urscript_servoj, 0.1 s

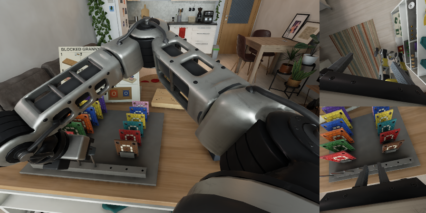R joints 106 26 -111 116 -102 101 -34, 416 -166 120, 30 -49 -82, -85 -52 0, 26. L joints 114 83 -83 127 -68 112 -132, 290 330 241, 0 0 -100, 0 -100 0, 110. Torso joints 406. Base. Head -53 34. Camera 93 -71 447, 49 -66 -56, -80 -60 0
servoj([1.8504, 0.4621, -1.9301, 2.0324, -1.7864, 1.7600, -0.5924]) # right
rq_move(195) # right
servoj([1.9868, 1.4468, -1.4518, 2.2143, -1.1915, 1.9549, -2.2956]) # left
rq_move(0) # left
set_torso([0.406])
set_base([0.000, 0.000, 0.0000])
set_head([-0.9318, 0.5957])

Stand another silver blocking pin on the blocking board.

servoj([1.8394, 0.4669, -1.9414, 2.0284, -1.8038, 1.7494, -0.5952]) # right
servoj([1.9866, 1.4458, -1.4520, 2.2139, -1.1915, 1.9549, -2.2950]) # left
set_base([0.000, 0.000, -0.0003])
set_head([-0.9297, 0.5955])
